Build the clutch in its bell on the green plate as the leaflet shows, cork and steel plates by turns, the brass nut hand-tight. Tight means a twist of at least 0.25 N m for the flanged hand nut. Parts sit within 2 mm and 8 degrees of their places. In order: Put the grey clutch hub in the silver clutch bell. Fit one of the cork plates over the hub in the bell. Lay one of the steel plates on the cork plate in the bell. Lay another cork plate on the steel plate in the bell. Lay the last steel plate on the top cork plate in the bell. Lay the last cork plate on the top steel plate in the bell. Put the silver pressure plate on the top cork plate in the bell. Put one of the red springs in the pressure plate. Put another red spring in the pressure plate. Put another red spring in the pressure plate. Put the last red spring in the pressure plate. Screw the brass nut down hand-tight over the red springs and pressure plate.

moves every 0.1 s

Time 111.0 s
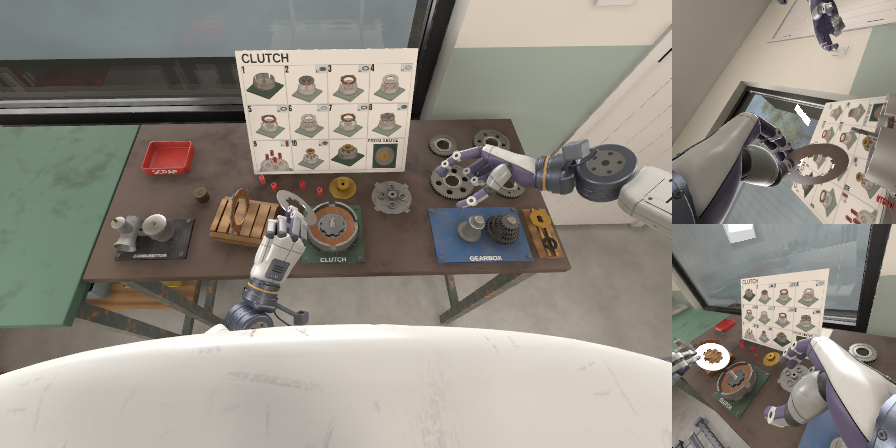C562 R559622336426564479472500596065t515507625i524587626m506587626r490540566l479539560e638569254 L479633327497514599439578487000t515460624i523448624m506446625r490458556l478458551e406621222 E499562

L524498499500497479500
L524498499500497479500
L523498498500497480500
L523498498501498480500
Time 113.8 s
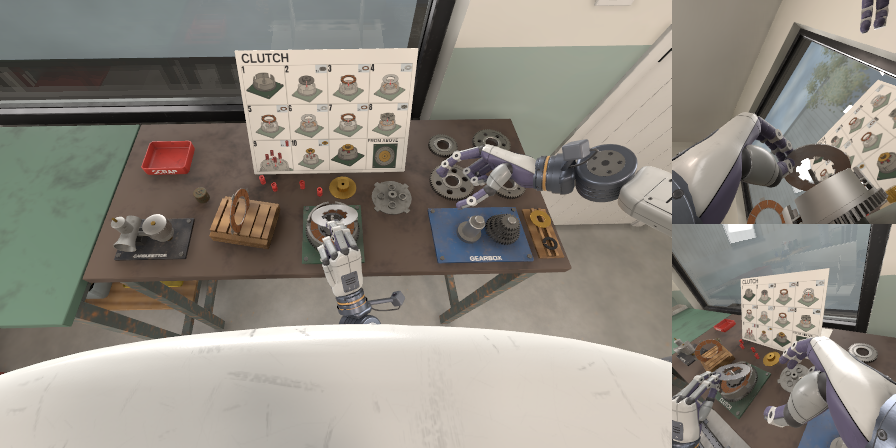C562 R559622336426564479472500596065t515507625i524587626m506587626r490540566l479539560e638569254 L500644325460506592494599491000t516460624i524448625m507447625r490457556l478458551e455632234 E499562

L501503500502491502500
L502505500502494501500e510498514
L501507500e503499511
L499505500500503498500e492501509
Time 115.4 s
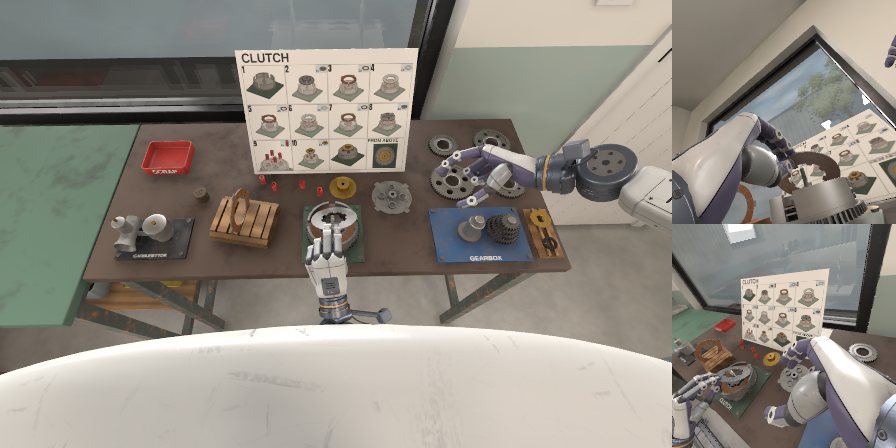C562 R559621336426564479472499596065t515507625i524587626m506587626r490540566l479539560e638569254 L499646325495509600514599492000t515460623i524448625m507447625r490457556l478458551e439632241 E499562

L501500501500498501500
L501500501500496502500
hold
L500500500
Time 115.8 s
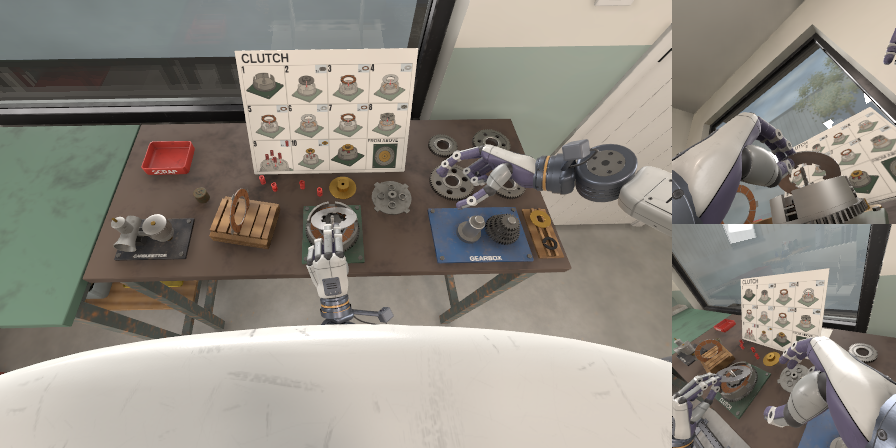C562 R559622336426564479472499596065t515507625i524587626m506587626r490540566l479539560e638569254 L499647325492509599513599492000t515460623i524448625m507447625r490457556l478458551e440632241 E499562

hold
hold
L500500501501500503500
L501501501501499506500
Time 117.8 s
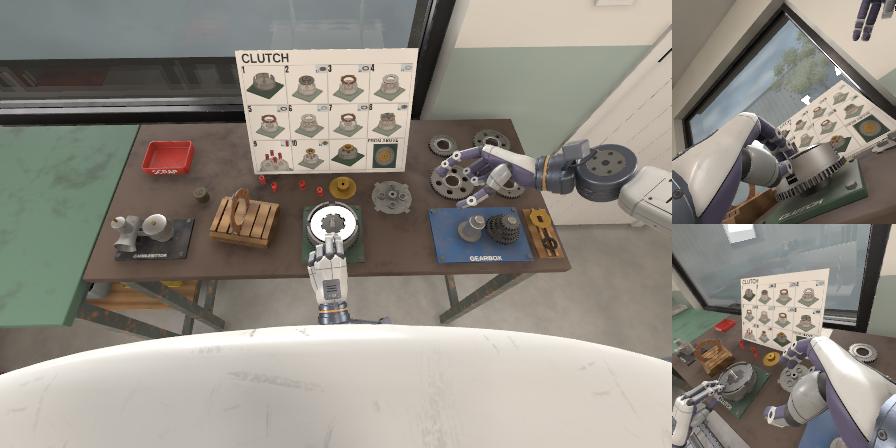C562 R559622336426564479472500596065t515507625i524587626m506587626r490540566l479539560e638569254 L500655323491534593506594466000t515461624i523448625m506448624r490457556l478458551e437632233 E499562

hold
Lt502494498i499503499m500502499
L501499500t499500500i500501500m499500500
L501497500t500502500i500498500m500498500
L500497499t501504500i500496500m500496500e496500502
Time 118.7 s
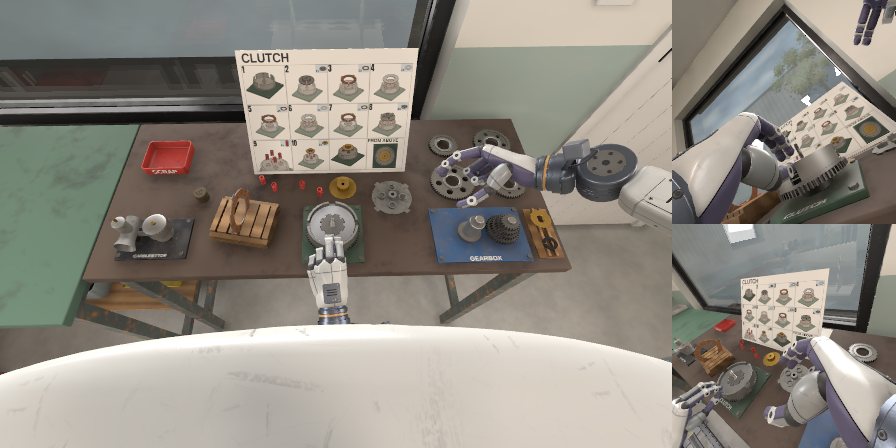C562 R559621336426564479472500596065t515507625i524587626m506587626r490540566l479539560e638569254 L500654320492534593506594466007t515466624i523443625m506444624r490457556l478458551e435632232 E499562

L500500488
L500500489i500498500m500498500r500501502l500501503
L500500493i500497501m500497501r500502506
Lr500501505l501502506
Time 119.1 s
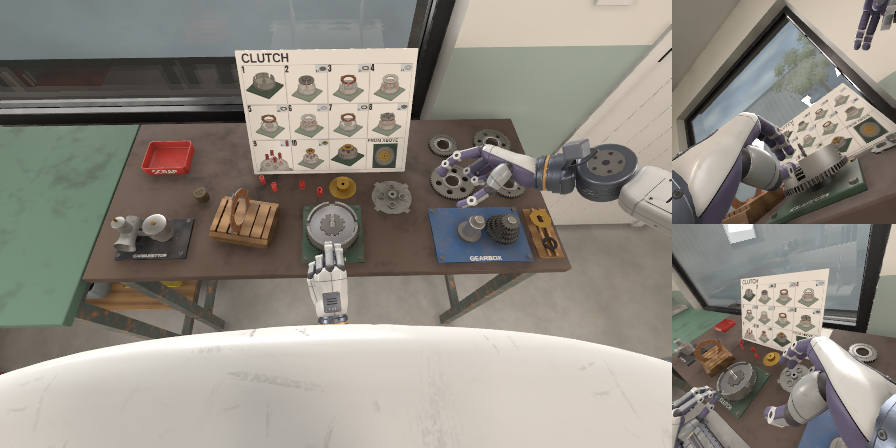C562 R559621336426564479472499596065t515507625i524587626m506587626r490540566l479539560e638569254 L500654316491534593506594466008t515466624i523442625m506442624r490458558l478459552e435631230 E499562

Lt500501501l500501504
Li501499500r500500502l500500503
Lm501499500r500500502l500500502
L498497498500501502500t500499500i500501500m501501500r500502503l501501503
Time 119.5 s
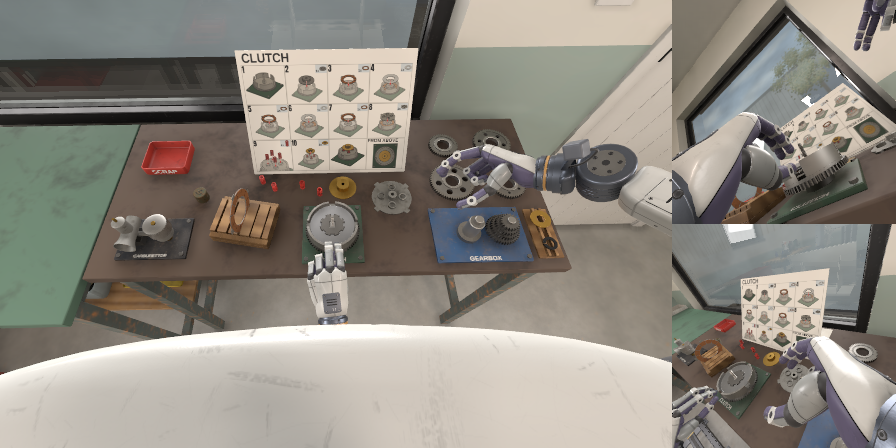C562 R559621336426564479472500596065t515507625i524587626m506587626r490540566l479539560e638569254 L500654316491534593506594466012t515467625i524440625m506440625r490459563l478460558e435631229 E499562

L494492495501502505500r500501503
L488491494502503510500m500501500
L481495497503504515500
L477500501504505518500
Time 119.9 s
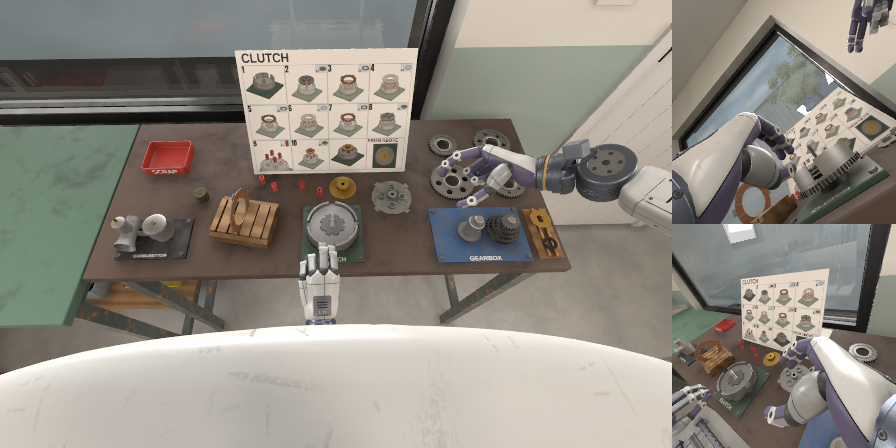C562 R559621336426564479472499596065t515507625i524587626m506587626r490540566l479539560e638569254 L495652314491531594493594468010t515466625i523441626m507441625r490460566l479461560e427630228 E499562

L475502503504506519500
L475502503504506519500e463489509
L475502502505506519500
L474502502505506519500
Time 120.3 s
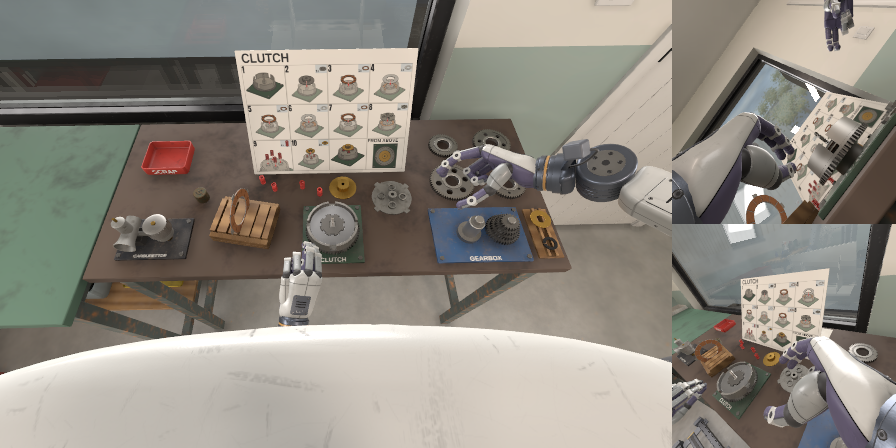C562 R559621336426564479472500596065t515507625i524587626m506587626r490540566l479539560e638569254 L484652315492522597463590476010t515466625i523441626m507441625r490460566l479461560e413626231 E499562

L474502502504506519500
L474502502504506519500
L475502502504506520500
L475502503504506520500
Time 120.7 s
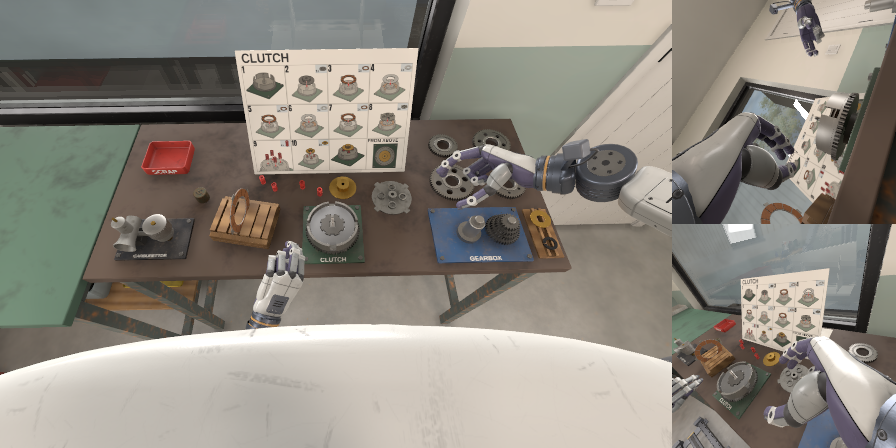C562 R559621336426564479472500596065t515507625i524587626m506587626r490540566l479539560e638569254 L476653316494516599442580484010t515466625i523441626m507441625r490460566l479461560e401620233 E499562

L474502503504506519500
L474502503504506519500
L474502502505506519500
L475502502505506519500e474477509
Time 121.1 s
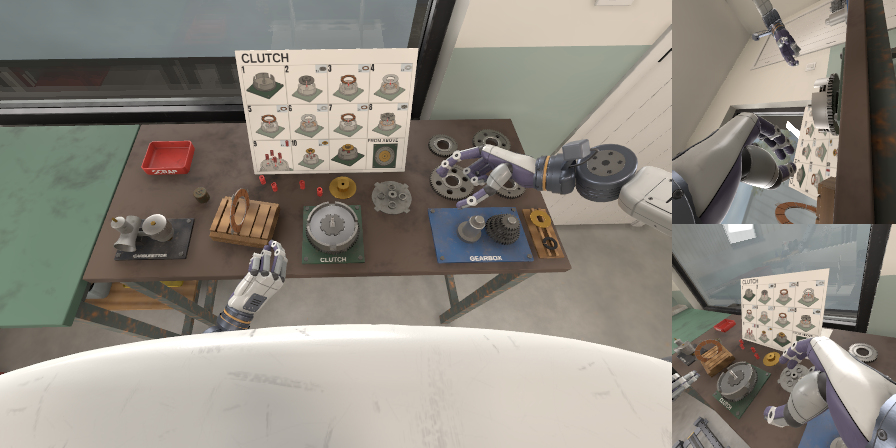C562 R559621336426564479472500596065t515507625i524587626m506587626r490540566l479539560e638569254 L464653317500508600420559495010t515466625i523441626m507441625r490460566l479461560e389612235 E499562

L475502502504506519500
L474501503504506519500
L474502502504506519500
L474501502504506520500
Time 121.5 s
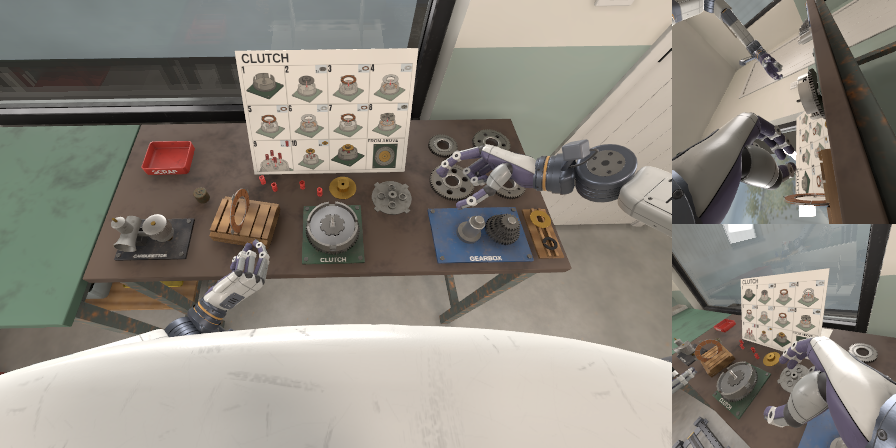C562 R559622336426564479472500596065t515507625i524587626m506587626r490540566l479539560e638569254 L455654318507503600407536505010t515466625i523441626m507441625r490460566l479461560e380603238 E499562

L474501502504506520500
L474501503504506519500
L474502504504506519500
L479501510504505517500
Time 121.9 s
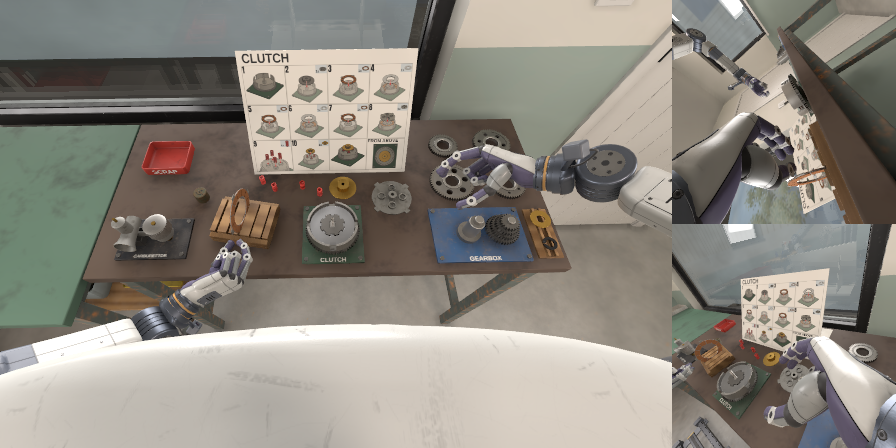C562 R559622336426564479472500596065t515507625i524587626m506587626r490540566l479539560e638569254 L445654319515500599402510514010t515466625i523441626m507441625r490460566l479461560e373593239 E499562

L485501518503504513500
L493500523502502508500
L499500524500501504500
L502500518
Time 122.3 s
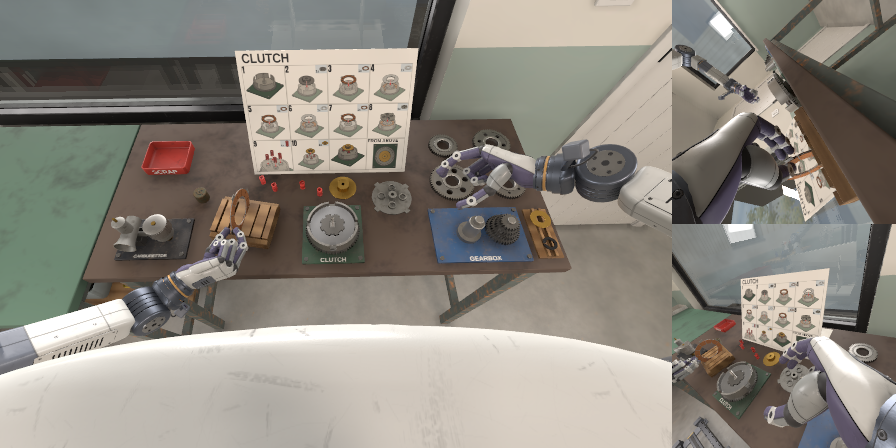C562 R559622336426564479472500596065t515507625i524587626m506587626r490540566l479539560e638569254 L442654328517500598402499517010t515466625i523441626m507441625r490460566l479461560e372591243 E499562

hold
L501500502
hold
hold
Lt500494500i500506500m500505500
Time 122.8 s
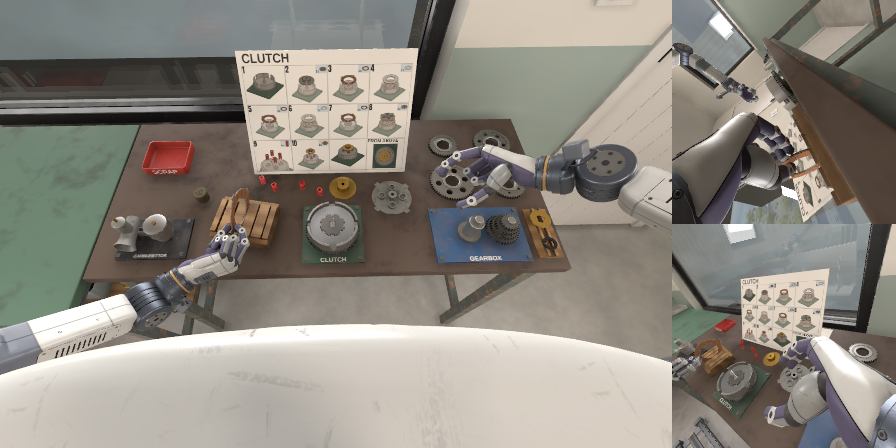C562 R559622336426564479472499596065t515507625i524587626m506587626r490540566l479539560e638569254 L443654329517500598402499517010t515466625i523441626m507441625r490460566l479461560e373592244 E499562

hold
Lt500494500i500506500m500505500
Lt500498499i500503499m500501499
Lt500493497i499504498m499502498l500500499
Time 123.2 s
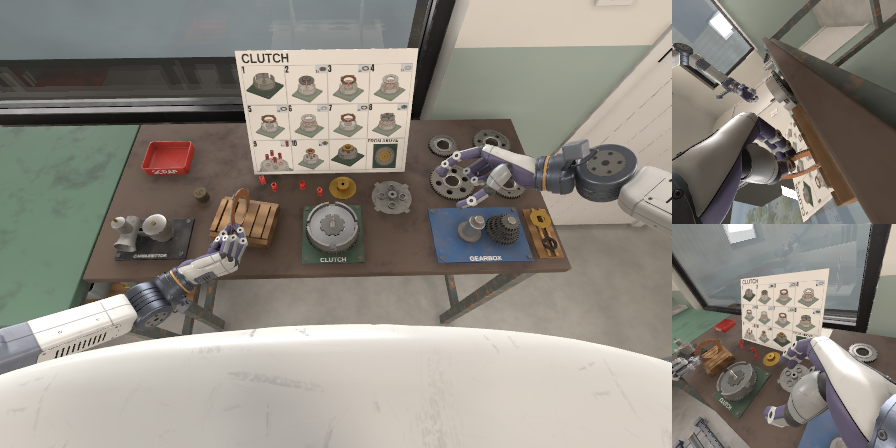C562 R559622336426564479472500596065t515507625i524587626m506587626r490540566l479539560e638569254 L443654329517500598402499517001t515462625i524446626m507446626r490460566l479461560e373592244 E499562

Lt501487495i499505497m499505497r500500497l501500497
Lt502485494i498507497m499506497
Lt502486495r500500497l501499497
Lr500500497l501500497
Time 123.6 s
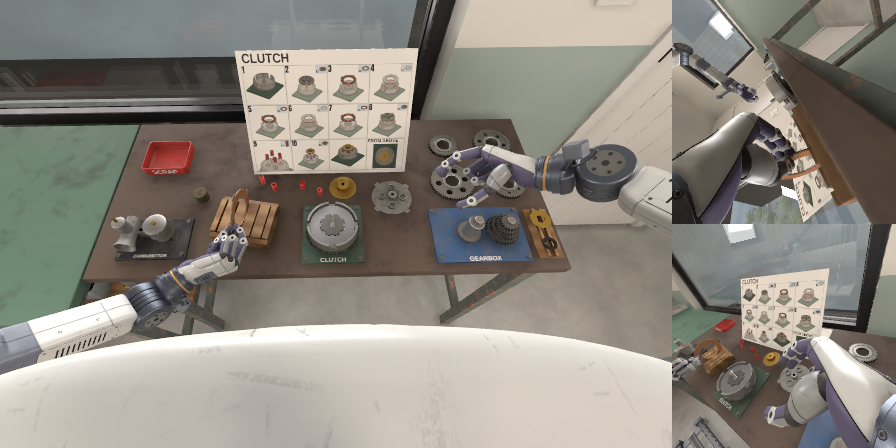C562 R559622336426564479472500596065t515507625i524587626m506587626r490540566l479539560e638569254 L443654329517500598402499517000t515460624i524446625m506446625r490460563l479461557e373592244 E499562

Ll500500498
Lr500500497l500500498
hold
L500494500r500499497l500499498
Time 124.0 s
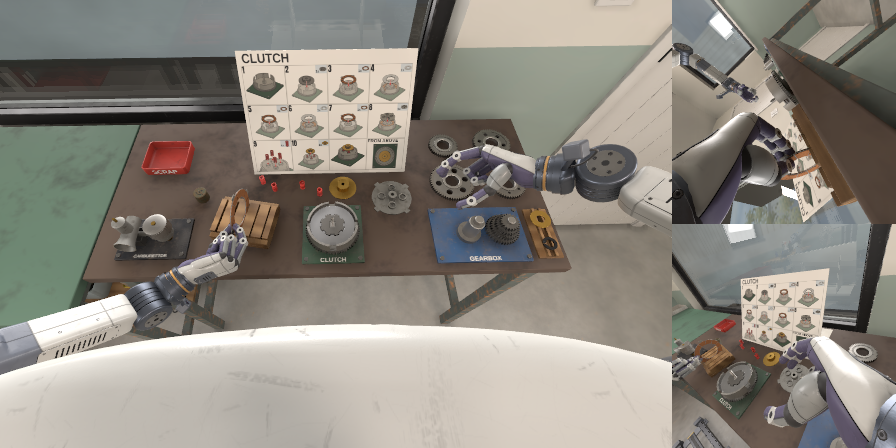C562 R559622336426564479472500596065t515507625i524587626m506587626r490540566l479539560e638569254 L443654329517500598402499517000t515460624i523446625m506446625r490460559l479461554e373592244 E499562

L500482500
L501467500500499499500e488479498
L504455499500499497500t501487495r500499499l500499499
L510456498499499492500
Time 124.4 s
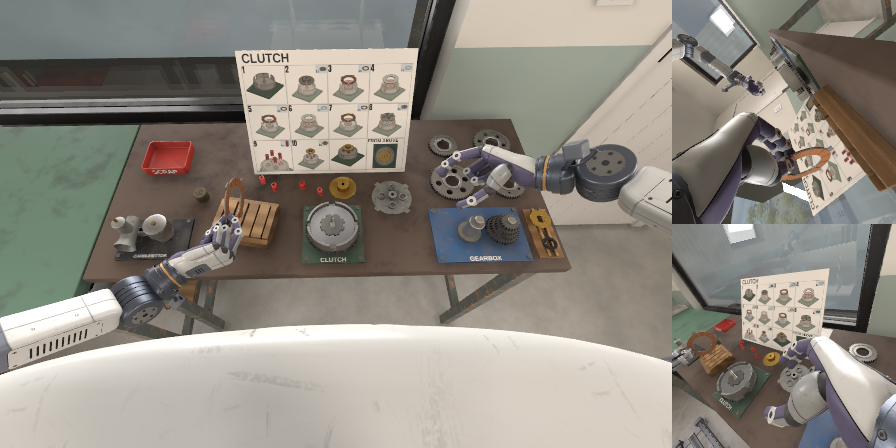C562 R559622336426564479472500596065t515507625i524587626m506587626r490540566l479539560e638569254 L444640329516500599401502516000t515460624i523446625m506446625r490459557l478459552e369585243 E499562

L517467498498498487500
L523481498497497482500r499499499l500499499
L525491497497496480500
L525498497497496480500
